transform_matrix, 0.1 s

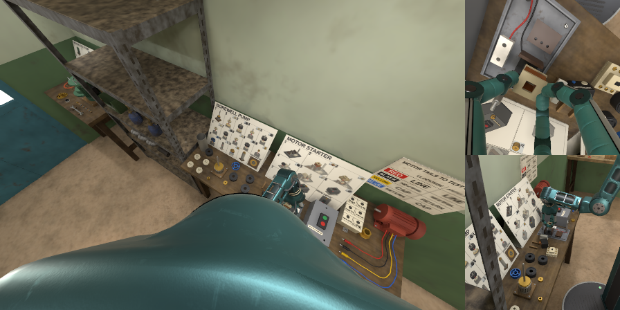R 357 -227 90, 0 2 -100, 38 93 2, 22, tips 0 -44 153, 6 4 152, -6 3 151. Base. Camera 98 11 912, 51 9 -86, 17 -99 0
matrix: -0.926 0.377 0.002 0.357 0.377 0.926 0.016 -0.227 0.004 0.016 -1.000 0.090; gripper: 0.022; thumb: 0.000 -0.044 0.153; index: 0.006 0.004 0.152; middle: -0.006 0.003 0.151
base: 0.000 0.000 0.000

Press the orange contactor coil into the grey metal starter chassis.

matrix: -0.916 0.401 -0.003 0.361 0.401 0.916 0.004 -0.241 0.004 0.003 -1.000 0.074; gripper: 0.007; thumb: 0.000 -0.031 0.150; index: -0.006 -0.004 0.143; middle: 0.006 -0.003 0.144
